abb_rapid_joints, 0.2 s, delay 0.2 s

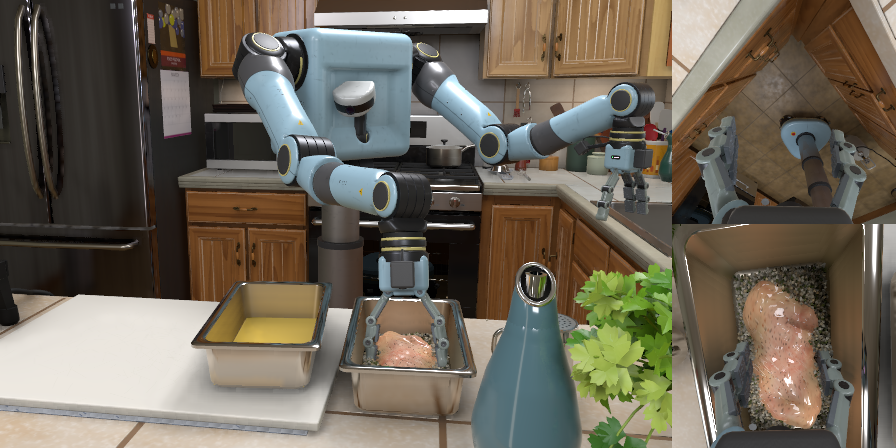R joints 51 10 41 0 -78 38, 670 -383 20, 23 -15 -96, -71 -71 -6, 80. L joints 53 0 62 0 -115 0, 614 241 141, 0 0 -100, 0 -100 0, 104. Torso joints 568. Camera 1259 -935 386, -79 58 -21, 59 81 0
T_ROB_R: MoveAbsJ [51.0,10.3,41.1,-0.2,-77.5,38.3], vmax, fine, tool0;
T_ROB_R: g_MoveTo 80.0;
T_ROB_L: MoveAbsJ [52.9,0.0,62.2,0.0,-114.7,0.0], vmax, fine, tool0;
T_ROB_L: g_MoveTo 104.0;
Set_torso [567.9];

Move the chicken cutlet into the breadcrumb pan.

T_ROB_R: MoveAbsJ [51.0,10.6,46.0,0.0,-82.5,38.1], vmax, fine, tool0;
T_ROB_L: MoveAbsJ [52.9,0.0,62.3,0.0,-114.7,0.0], vmax, fine, tool0;
